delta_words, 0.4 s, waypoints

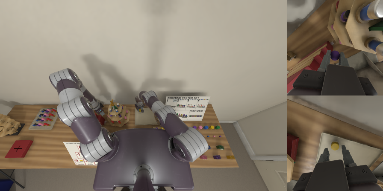R -39 977 452, 0 100 0, 86 0 51, 43. L -376 809 339, 1 100 -1, 71 -1 -71, 30. Base. Head 0 57. Camera 1035, 0 84 54, 100 0 0

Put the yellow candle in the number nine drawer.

R down 25 L right 0 close 30 B500500500
